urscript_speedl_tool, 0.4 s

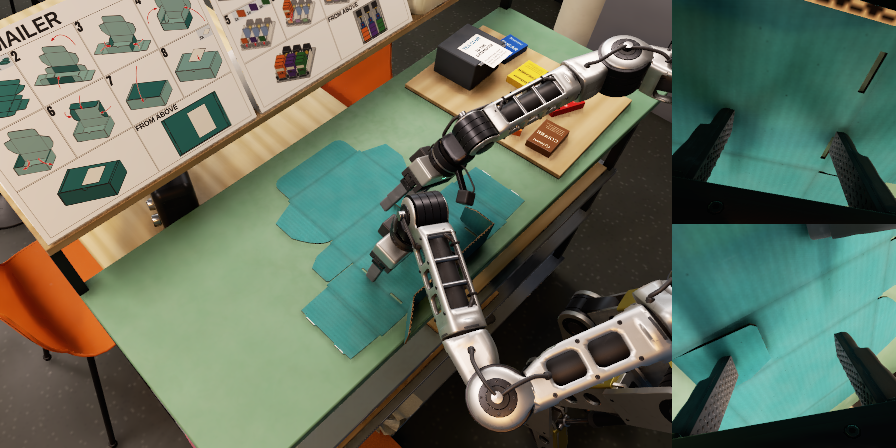R 125 884 700, -54 84 -2, -66 -44 -61, 80. L 97 908 573, -18 97 19, -72 0 -70, 79. Base. Camera 925, 0 81 59, 100 0 0

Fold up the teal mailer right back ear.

speedl(in_tool([0.029, 0.012, -0.071, 0.20, 0.04, -0.07]), a=5) # right
rq_move(69) # right
speedl(in_tool([0.000, 0.000, 0.000, 0.00, 0.00, 0.00]), a=5) # left
rq_move(70) # left
set_base([0.000, 0.000, 0.000])
